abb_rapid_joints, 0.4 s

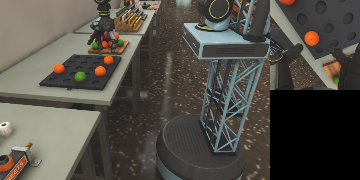R joints 0 29 -10 119 9 32 24, 615 -78 932, 1 0 -100, 77 -64 1, 68, tips 0 -47 176, 30 122 159, 0 44 178, -30 124 157. Torso joints 519. Camera 448 1068 1318, 1 -86 -51, -100 0 -2
MoveAbsJ [-0.1,28.9,-9.6,119.4,8.5,31.8,24.4], vmax, fine, tool0;
g_MoveTo 68.3;
Set_thumb [0.0,-47.1,175.9];
Set_index [30.3,122.4,159.1];
Set_middle [0.0,44.4,177.8];
Set_ring [-30.3,124.4,157.3];
Set_torso [519.2];

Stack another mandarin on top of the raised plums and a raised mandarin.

MoveAbsJ [-0.7,29.7,-9.0,120.2,9.1,30.4,25.0], vmax, fine, tool0;
g_MoveTo 68.6;
Set_thumb [0.0,-46.9,175.9];
Set_index [30.3,125.3,156.3];
Set_middle [0.0,44.8,177.9];
Set_ring [-30.3,125.2,156.4];
